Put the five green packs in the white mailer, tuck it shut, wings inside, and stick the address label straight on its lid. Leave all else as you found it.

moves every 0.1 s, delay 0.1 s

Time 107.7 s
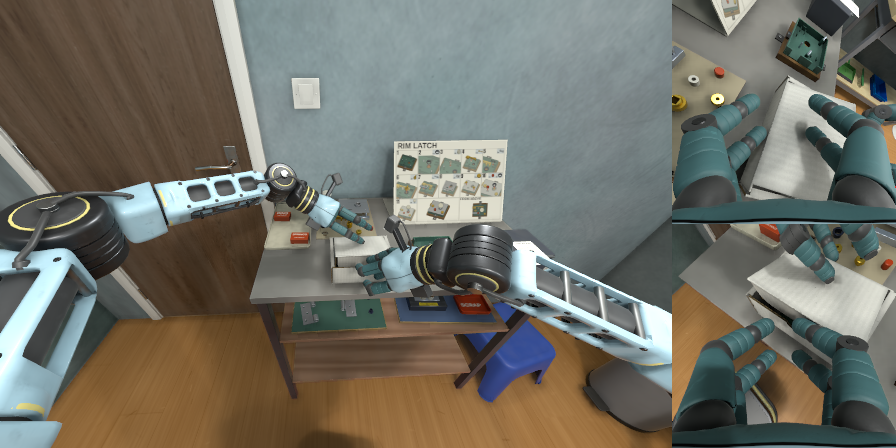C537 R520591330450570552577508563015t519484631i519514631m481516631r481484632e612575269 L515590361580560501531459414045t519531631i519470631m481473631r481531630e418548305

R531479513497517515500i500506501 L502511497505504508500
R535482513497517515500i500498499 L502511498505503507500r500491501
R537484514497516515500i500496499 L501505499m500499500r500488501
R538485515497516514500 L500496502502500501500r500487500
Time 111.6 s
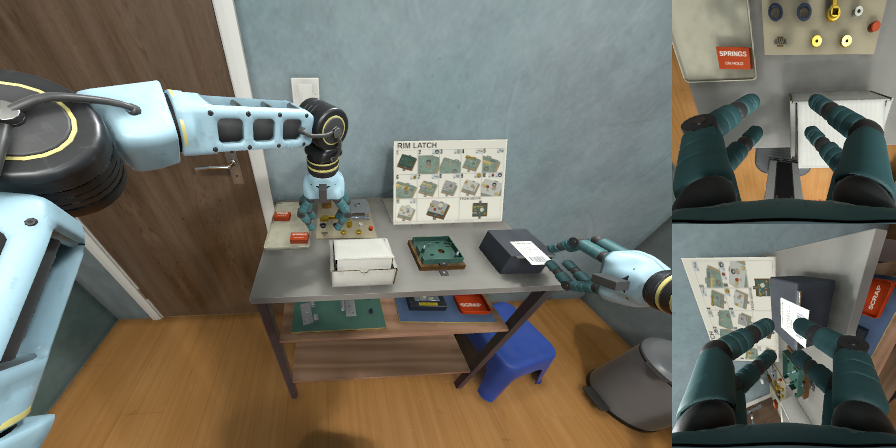C537 R614583331496545589502589455017t519484631i519516631m481516631r481484632e624545207 L495580358499599514600501501045t519531631i519469631m481470631r481530631e439519298

L499500499
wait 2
L510500492
L522500485500499499500
L534501478500498499500
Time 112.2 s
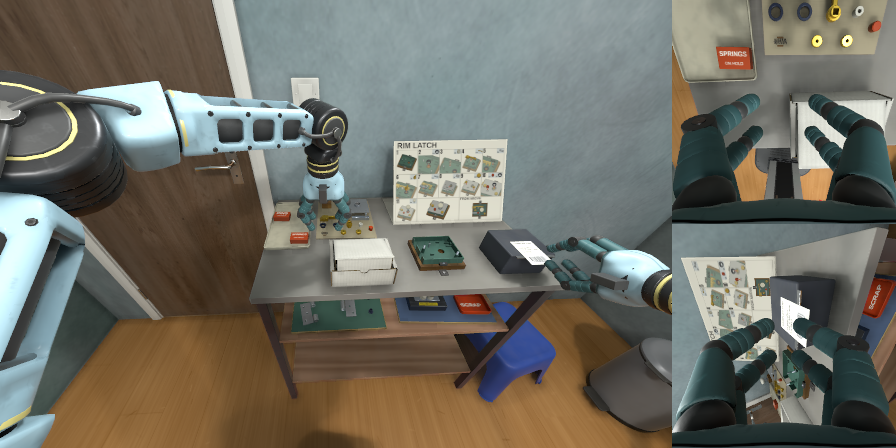C537 R614583331496545589502589455017t519484631i519516631m481516631r481484632e624545207 L496580358499599514600500501045t519531631i519469631m481470631r481530631e440519298

L540501475500497499500
L541502474
L538504476500498500500
L526510483
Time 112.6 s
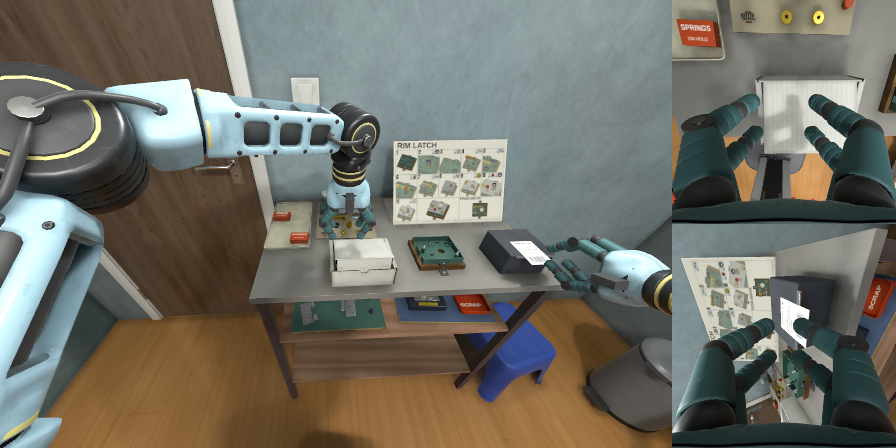C537 R614583331496545589502589455017t519484631i519516631m481516631r481484632e624545207 L509581350500599514600500504045t519531631i519469631m481470631r481530631e447518297

L513514491
L504511497
L500506499
hold
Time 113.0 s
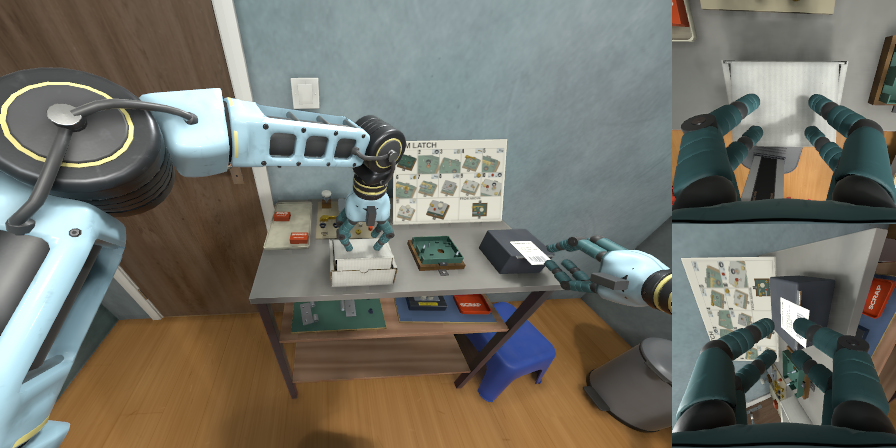C537 R614583331496545589502589455017t519484631i519516631m481516631r481484632e624545207 L516585346499599514600500505045t519531631i519469631m481470631r481530631e452519298

hold
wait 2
L499502498500499499500
L499504498
L499506497e502499499
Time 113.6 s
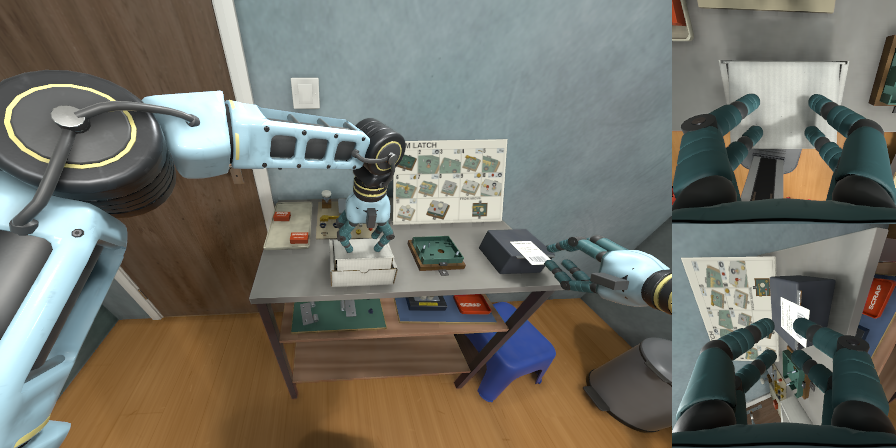C537 R614583331496545589502589455017t519484631i519516631m481516631r481484632e624545207 L516586346499599514600500505045t519531631i519469631m481470631r481530631e452519298

L499507497
L499509496
L499511497
L499500500
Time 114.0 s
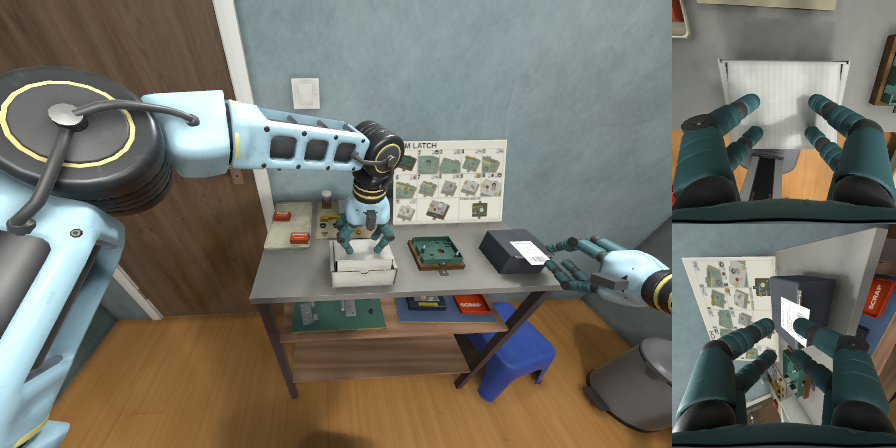C537 R614583331496545589502589455017t519484631i519516631m481516631r481484632e624545207 L516586345500599514600499506045t519531631i519469631m481470630r481530631e452519298

hold
Lm500499502
L499500499
hold
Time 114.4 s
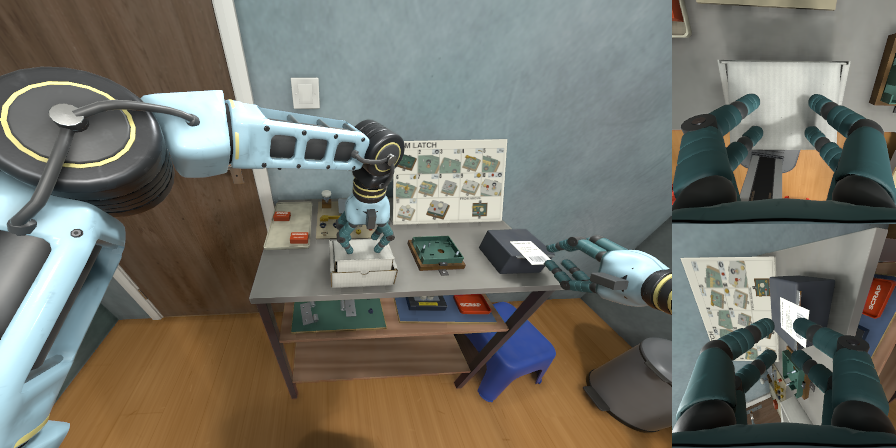C537 R614583331496545589502589455017t519484631i519516631m481516631r481484632e624545207 L516586345500599513600500506045t519531631i519469631m481470631r481530631e452519297

Lm500499501
R499498499 Lt500503500i500497500m500495501r500503500
R499490495501500500500 L497497498502503499500t500515500i500485500m500481500r500515500
R499480491 L494491498503507497500t500526500i500473500m500464498r500527500
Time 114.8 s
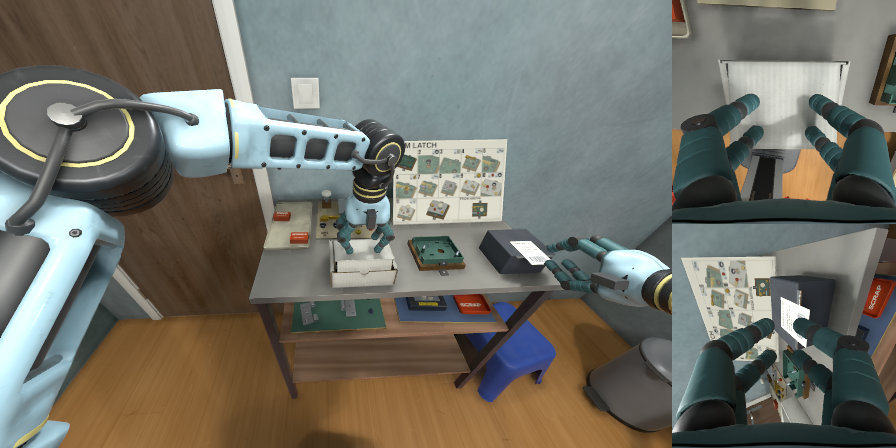C537 R614583331496545589502589455017t519484631i519516631m481516631r481484632e624545207 L516586345500599514600500505048t519532631i519468631m481470632r481532631e452519297

R491474491502496496500 L491486498505511496500t500530500i500471501m500456495r500529501
R479474494503491492500 L489483498505513495500i500478500m500474497r500522500
R469482501503486488500 L488485498506514495500t500512499i500486499m500491499r500514499
R465490506503484487500 L487489499506515495500m500503501
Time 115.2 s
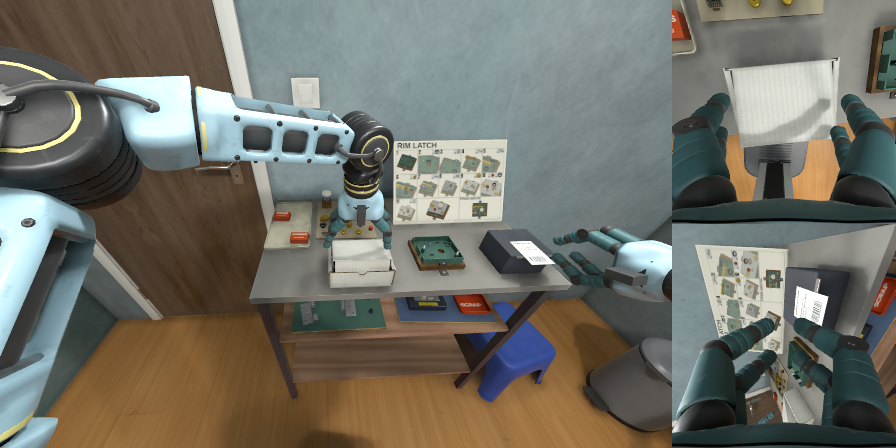C537 R610575329493543590510590458017t519484631i519516631m481516631r481484632e622542204 L513581345506598519600495492109t519564632i519439632m481430629r481561632e446516296

R463496509503483486500 L487495499506516494500i500497499
R462498510504484486500 L486499499506516494500
R462498510504484486500 L486503498506516494500
R462498510504483486500 L486503498506516495500
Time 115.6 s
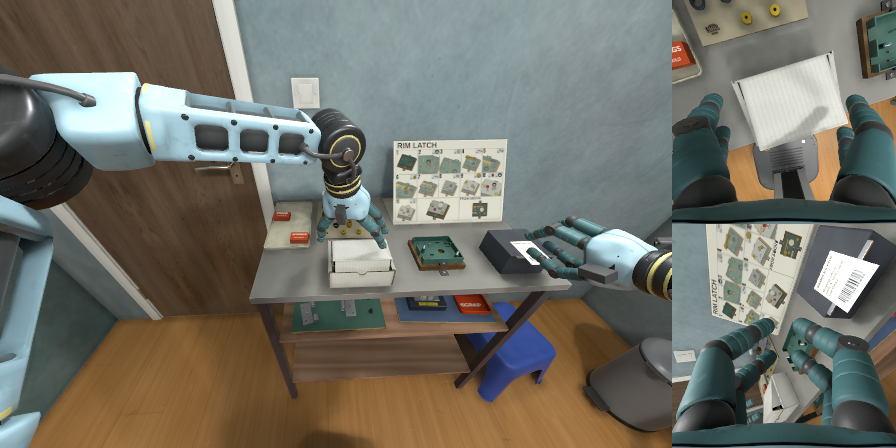C537 R597573332482542589533588465017t519484631i519516631m481516631r481484632e624544208 L509580345517596524596490472112t519567631i519434631m481434631r481566631e435515295

R463498509503483486500 L487504499506516495500
R463498509504483486500 L487504499506516495500
R462498510504484486500 L487504499506516494500e472509497
R462498510504484485500 L486504499506516494500
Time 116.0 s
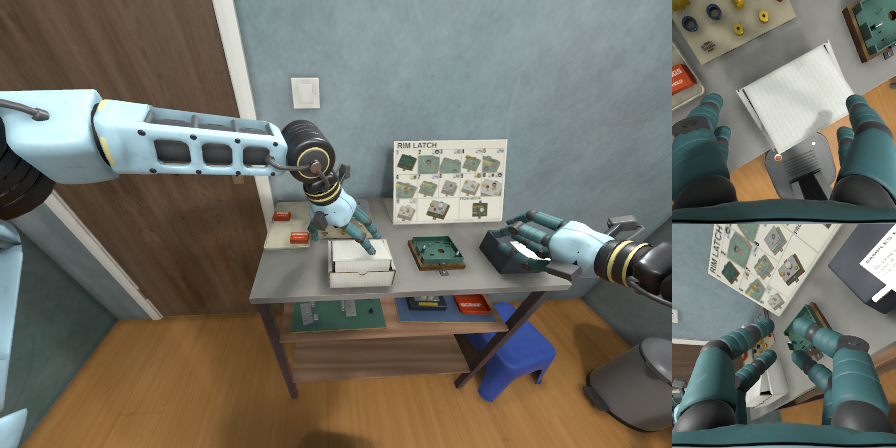C537 R584573335471542586554581478017t519484631i519516631m481516631r481484632e627549216 L505581344528592527587487453112t519567631i519434631m481434631r481566631e424518294

R462498510503484485500 L486504499506516495500
R462498509503483486500 L486504499506516495500
R463498509503483486500 L487504499506516495500
R463498508504484486500 L487504499506516494500
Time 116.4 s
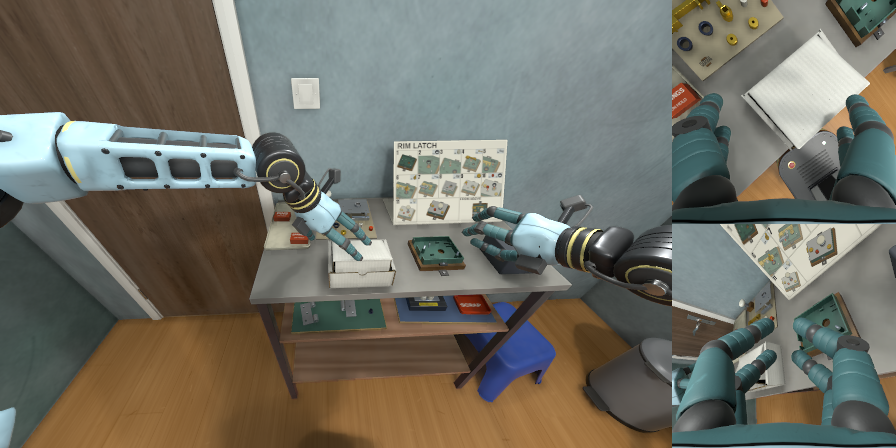C537 R570573339462545581571570494017t519484631i519516631m481516631r481484632e629559227 L501583344540588527575486436112t519567631i519434631m481434631r481566631e414522292

R463500505504484486500 L487504499506516494500
R463502501504484486500 L487504498506516494500
R464504494503483486500 L486503499506516495500
R465506489503483486500 L487504499506516495500
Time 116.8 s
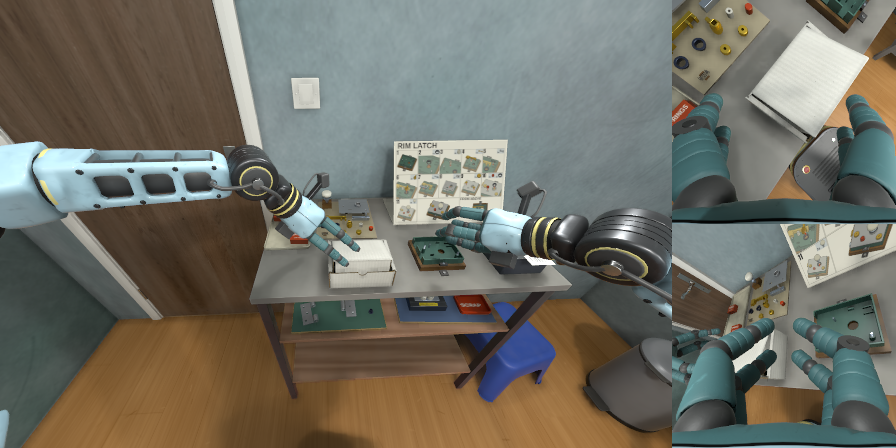C537 R557573341455549575582557512017t519484631i519516631m481516631r481484632e627568240 L497584344551583524560486421112t519567631i519434631m481434631r481566631e405529291

R466508484503484486500 L488504499506516494500
R466510482504484485500 L489505499506516494500
R466511480504484485500 L492507500507516494500
R466511479503483486500 L496510500507516495500
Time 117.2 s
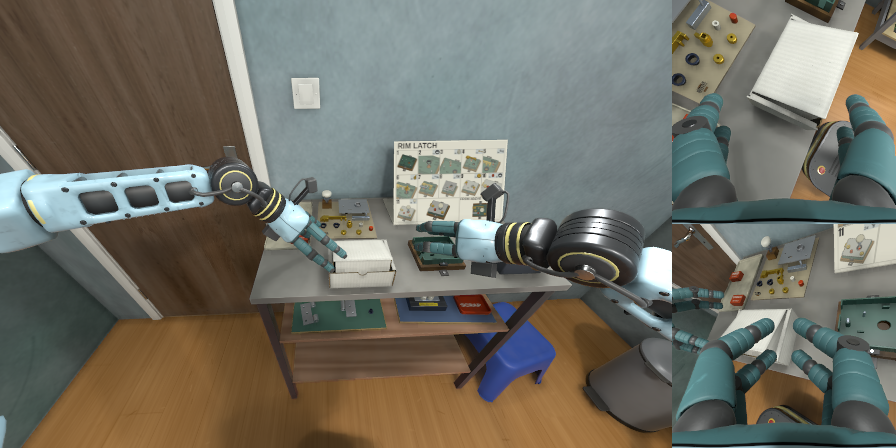C537 R545576335450555567586540531017t519484631i519516631m481516631r481484632e625571247 L493586344561577519542489410112t519567631i519434631m481434631r481566631e398537289

R466511479503483486500 L502514500506516495500
R466512479503483486500 L506517500506516494500
R467513481503484486500e488503524 L509518500506515494500
R469515482503484486500 L510517501506515495500
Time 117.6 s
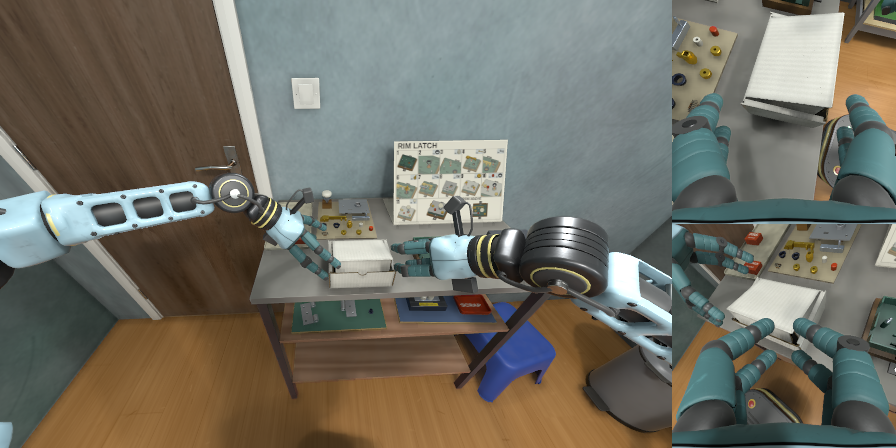C537 R533581328447561559583523550017t519484631i519516631m481516631r481484632e622574254 L494591344569571512523495403112t519567631i519434631m481434631r481566631e396544290

R474520485503483486500 L509515500505513496500
R480526488503483486500 L507513500504510496500
R485527492503485487500 L505508499503506497500
R488524494502488489500
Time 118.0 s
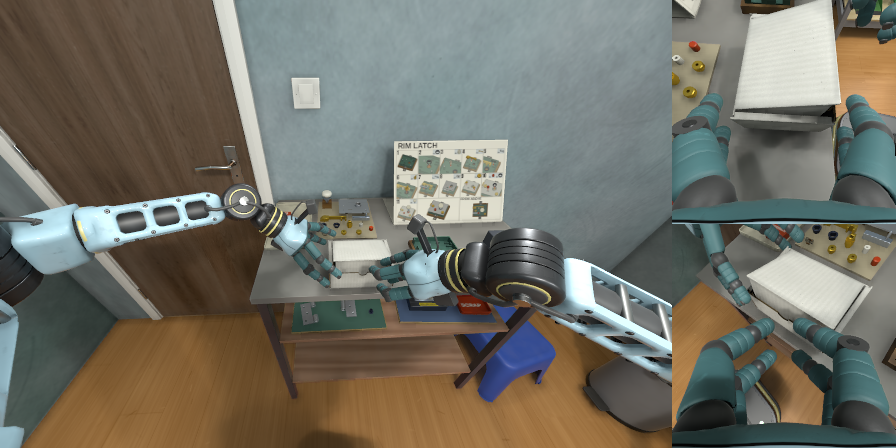C537 R524589323448568551574507567017t519484631i519516631m481516631r481484632e618575261 L497596344574567505507499400112t519567631i519434631m481434631r481566631e398550292

R492516495501492493500 L501500499
hold
hold
hold
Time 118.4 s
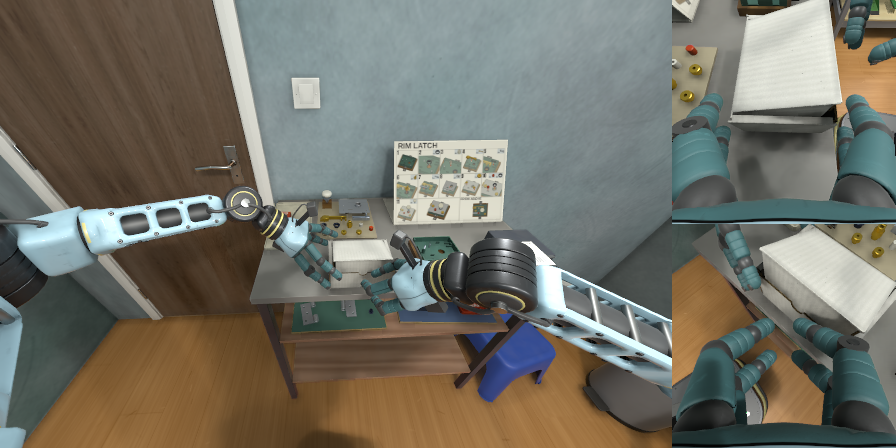C537 R522594321449572547568500573017t519484631i519516631m481516631r481484632e616577264 L498596344574567505506500400112t519567631i519434631m481434631r481566631e398551293

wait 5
R497500502 L504504500500502500500e505498504
R494500504 L508508500499503501500
R492501506501501499500 L510510500
R491501506 L510509499
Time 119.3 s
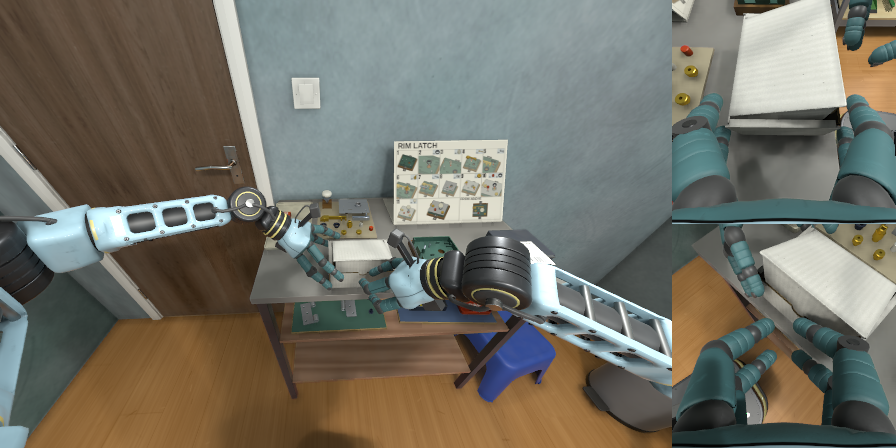C537 R520594323449572547568500573017t519484631i519516631m481516631r481484632e615577265 L499598345574567503504500400112t519567631i519434631m481434631r481566631e399550294

R491501505 L507506499
R492500504500501500500
R495500503
hold
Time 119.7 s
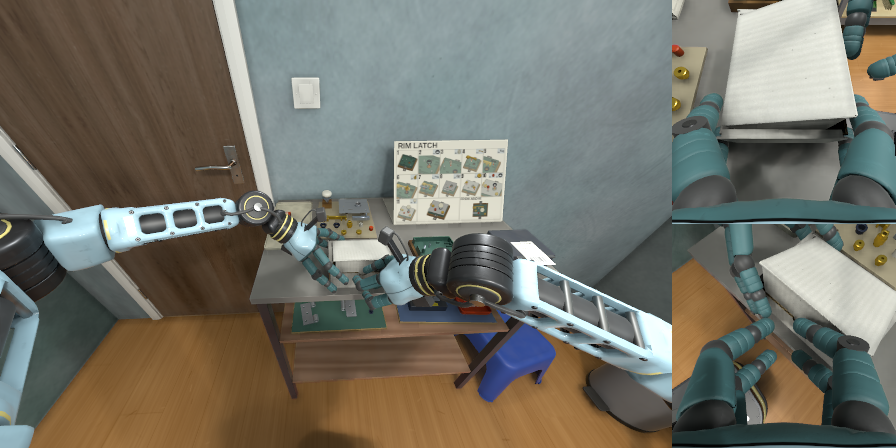C537 R517595325450572548569500573017t519484631i519516631m481516631r481484632e612578269 L501600344574567502503499400112t519567631i519434631m481434631r481566631e402551296

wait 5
R501500499
hold
hold
hold
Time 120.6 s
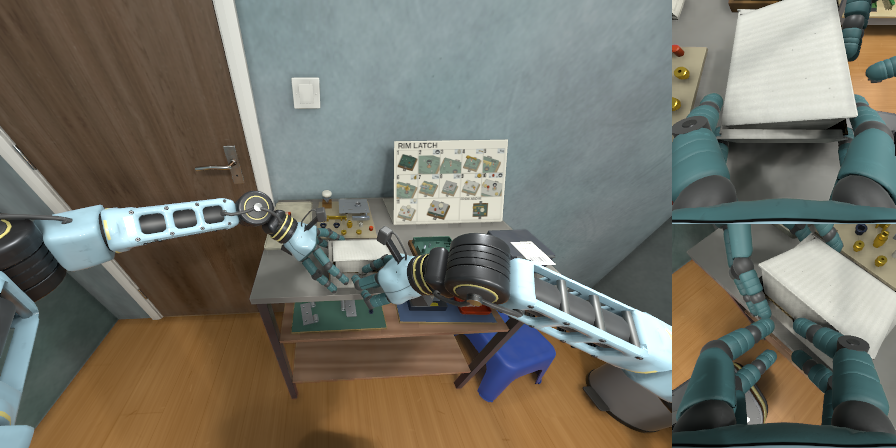C537 R517595325450572548569500572017t519484631i519516631m481516631r481484632e611578269 L501600344574567502503500400112t519567631i519434631m481434631r481566631e402551296

Lt500494500i500506500m500507500r500494500
Lt500488500i500512500m500513500r500488500
Lt500488500i500512500m500507501
Lt500500501i500501501m500503502r500499501
Lt500498503i500507504m500510504r500493504
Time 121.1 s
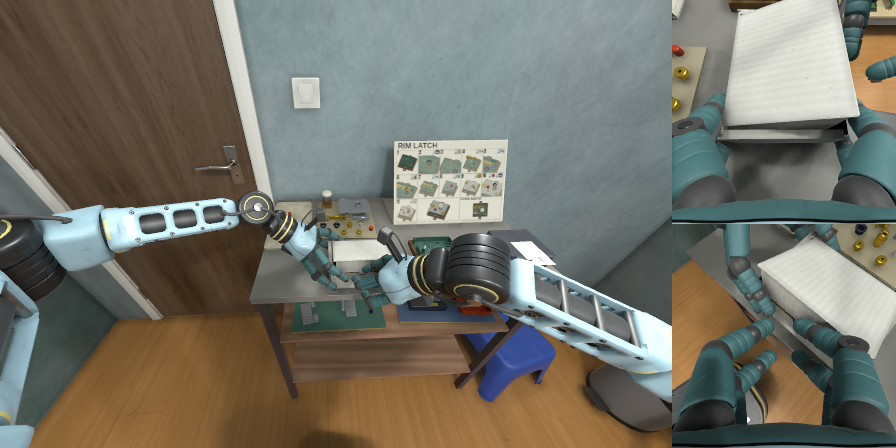C537 R517595325450572548569500572017t519484631i519516631m481516631r481484632e611578269 L501600344574567502503499400102t519559631i519441631m481440630r481559631e402551296

Lt500493504i500515505m500519505r500485505
Lt500491503
Lt500491502m500516503r500483504
hold
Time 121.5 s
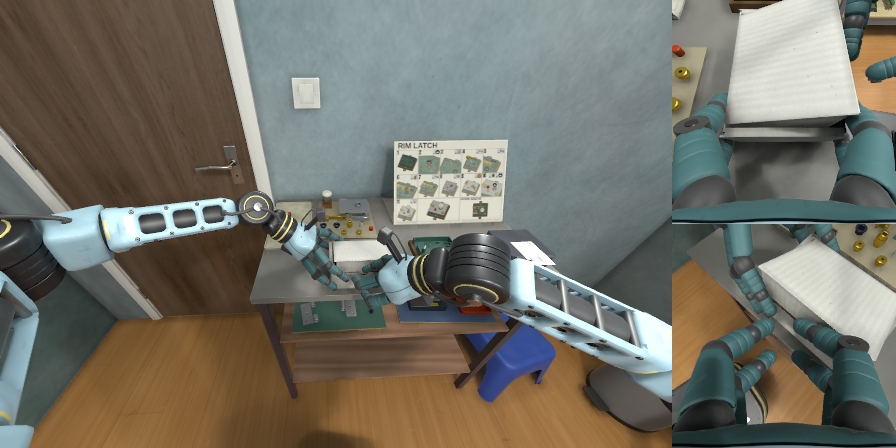C537 R517595325450572548569500572017t519484631i519516631m481516631r481484632e611578269 L501600344574567502504500400101t519559633i519442633m481442632r481560632e402551296

R499500501
R498499503
R499499504 Lr500483503
R499499504i500501500
R500499504
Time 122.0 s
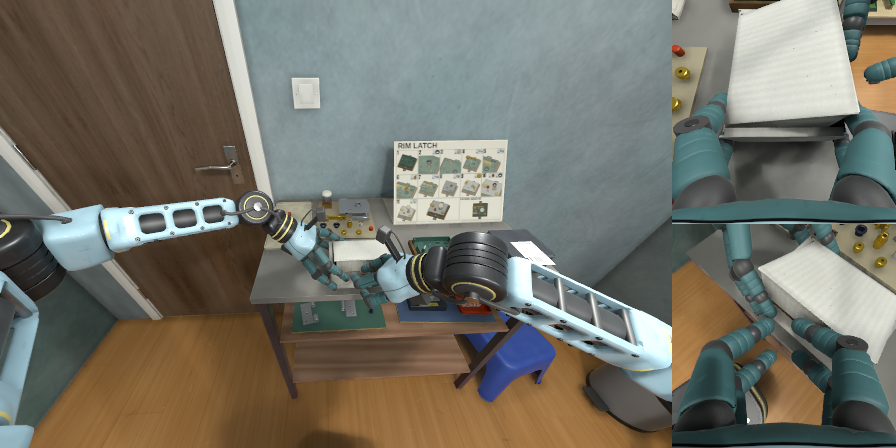C537 R517595326450572548569500572015t519484631i519514631m481516631r481484632e611578270 L501600345574567502504499400100t519558633i519442633m481441632r481560633e402551296

R500497503i500503501
R500495502i500505501
R499494502i500506502
Ri500507502
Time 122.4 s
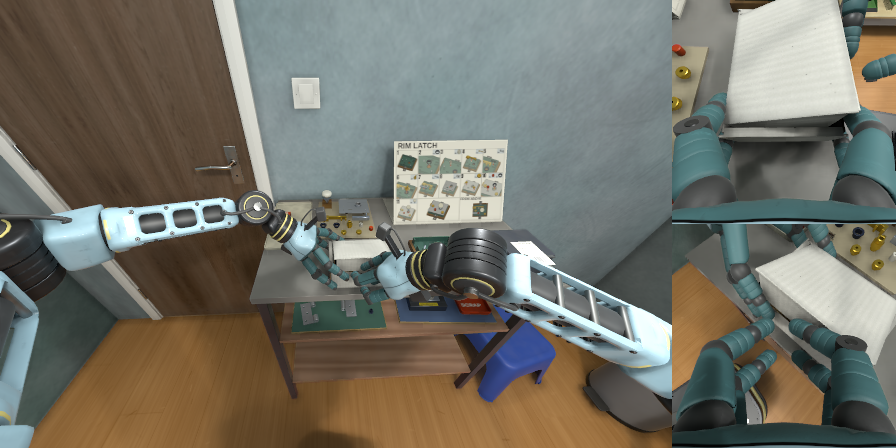C537 R517594327450572548569500572013t519484631i519512630m481516631r481484632e611578270 L501600345574567503504499400100t519558633i519442633m481441632r481559633e402551296

hold
Ri500508503
Ri500509503
hold
Ri500509503
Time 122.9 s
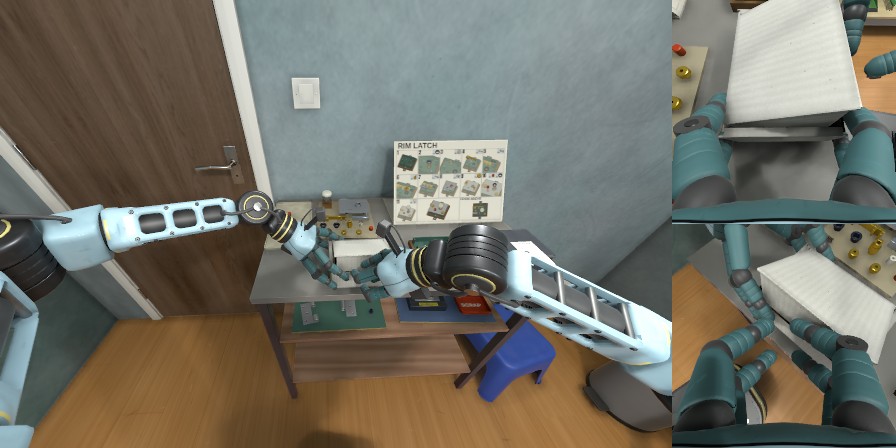C537 R517593327450572548569500572014t519484631i519513630m481516631r481484632e610578271 L501600345574567503504499400100t519558633i519441633m481441632r481559633e402551296

R500502500i500510503
R500504499
R500505498i500511503
R501505496
R504503492
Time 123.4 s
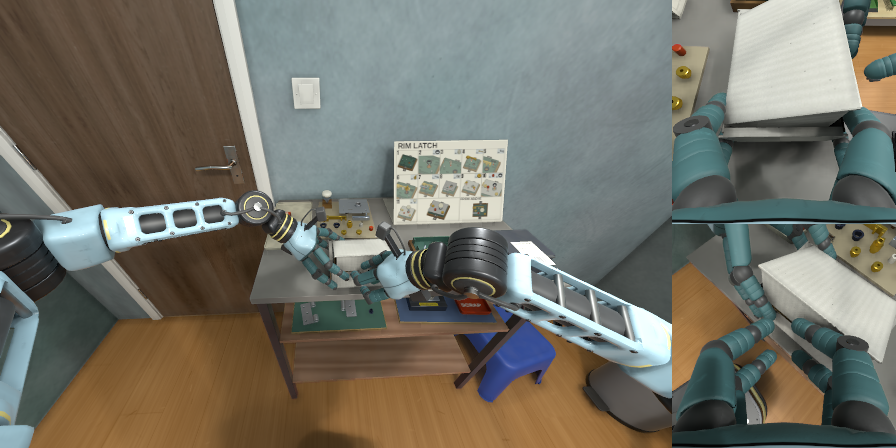C537 R517594327450572548569499572016t519484631i519515631m481516631r481484632e611578270 L501600345574567503504499400100t519557633i519441633m481441632r481559633e402551296

R508501489
R507499491
R504499494i500499500
Ri500494498
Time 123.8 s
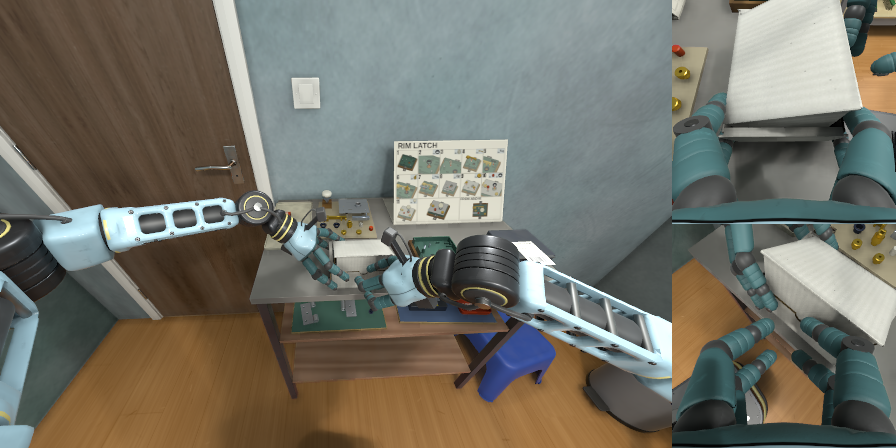C537 R519594324450572548569500572024t519484631i519524633m481516631r481484632e613578268 L501600345574567502504499400100t519558633i519441633m481441632r481559633e402551296

Ri500493498 Lt499494501i500515503m500518503
hold
R501499498
R506495494i500498500 L500499499
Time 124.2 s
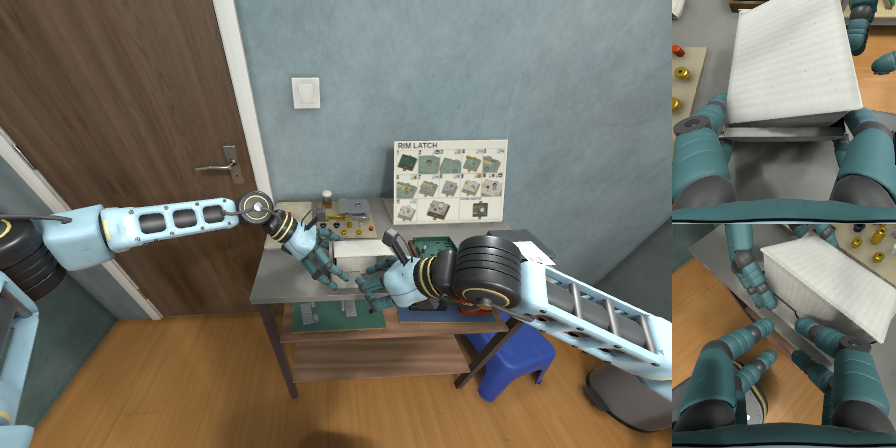C537 R519594323450572548569500572018t519484631i519517631m481516631r481484632e613578267 L501600345574567502504499400100t518558633i519442633m481441632r481559633e402551296

R511490490 L500499499498500500500
R513483491 L500497500494500499500
R511477494 L500494501489500499500
R507474499 L500492503484500499500
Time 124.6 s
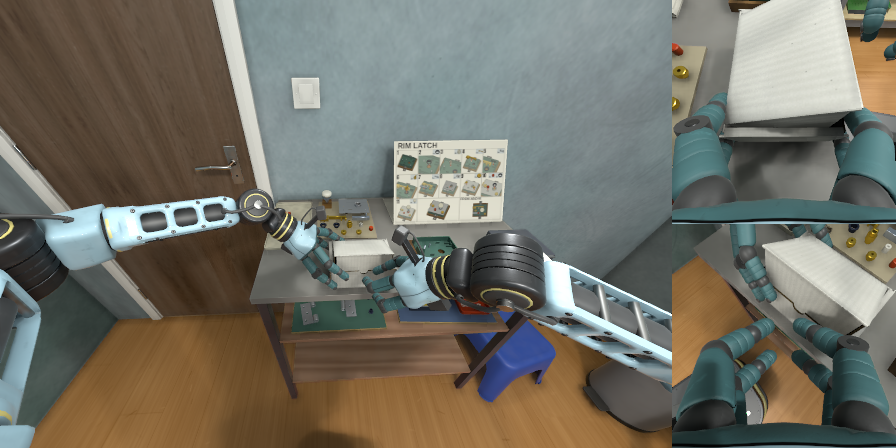C537 R522590321450572548569500572016t519484631i519516631m481516631r481484632e615576265 L501600345574567500504495400100t518558633i519442633m481441632r481559633e402551296

R505472501500499501500 L499491504480500499500
R503473502 L500491505478500499500
R503476502 L500491505478500499500
R502484501 L500491506478500499500
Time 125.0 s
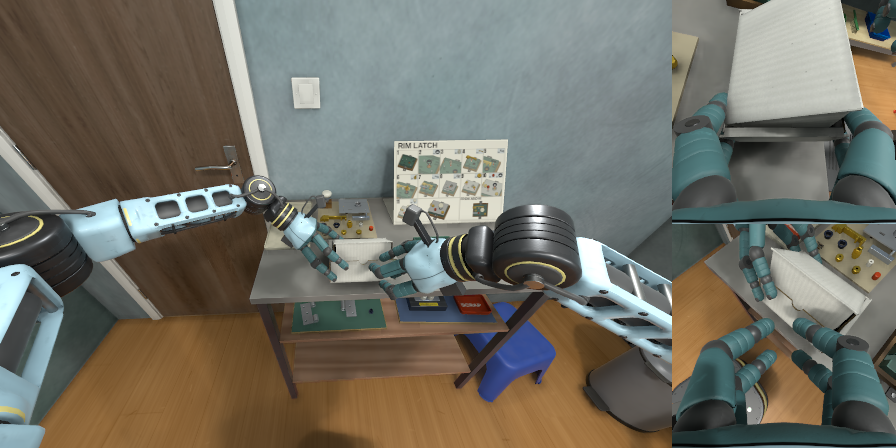C537 R524581321449572548569500573016t519484631i519516631m481516631r481484632e616572265 L501597346575564483503471404100t518558633i519442633m481441632r481560633e406552299

L500491506478500499500
L500491507478500499500
L500491507478500498500
L499492507479500498500
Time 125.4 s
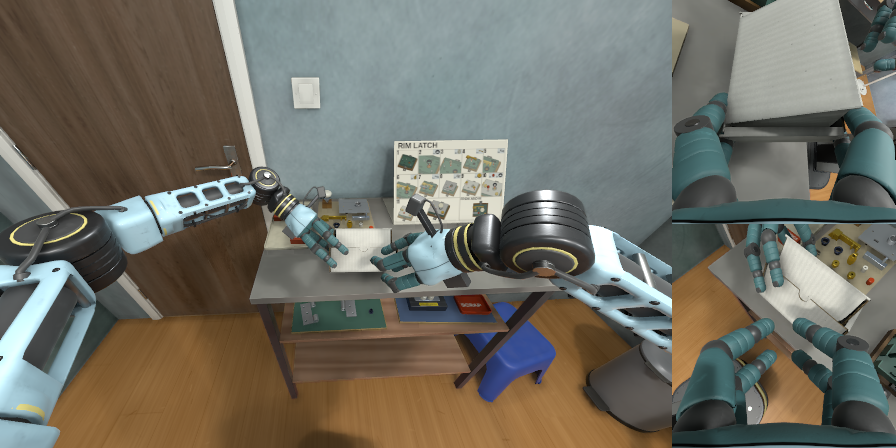C537 R525578321449572548569500573016t519484631i519516631m481516631r481484632e616571266 L501594348575556466503446416100t518558633i519442633m481441632r481560633e414555304

L499493506480500498500
L500495505482500499500
L500496504485500499500
L500498502491500500500
